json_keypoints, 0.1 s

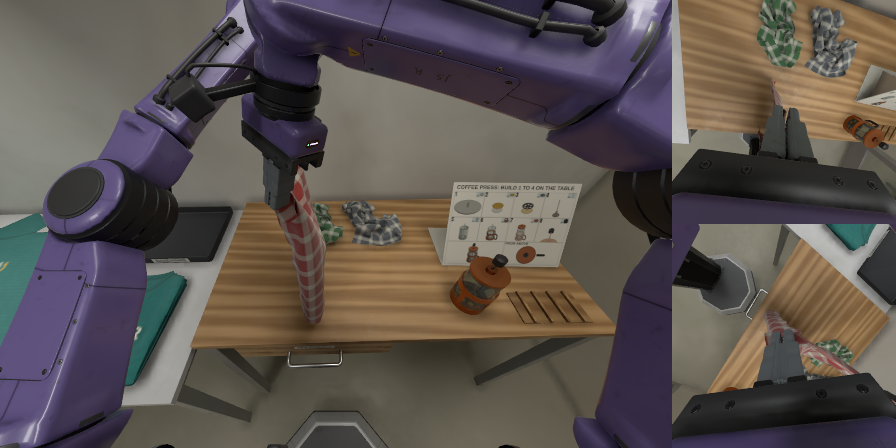R 388 86 1341, -1 24 -97, 68 71 17, 2. L 635 96 1311, 15 -14 -98, 4 -99 14, 6. Base. Head 0 45. Camera 131 0 1544, 71 0 -71, 0 -100 0
{"right": {"points": [389.2, 56.2, 1457.8, 380.8, 77.6, 1339.5, 396.0, 93.5, 1343.4]}, "left": {"points": [617.0, 112.7, 1428.1, 635.7, 83.1, 1312.6, 634.7, 109.2, 1308.7]}, "base": [0.0, 0.0, 0.000], "head": [0.001, 0.787]}

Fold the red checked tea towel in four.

{"right": {"points": [388.9, 89.3, 1457.1, 382.7, 119.8, 1340.7, 397.2, 134.4, 1345.7]}, "left": {"points": [621.4, 159.1, 1430.1, 636.9, 129.9, 1314.3, 636.2, 149.7, 1311.0]}, "head": [0.003, 0.786]}
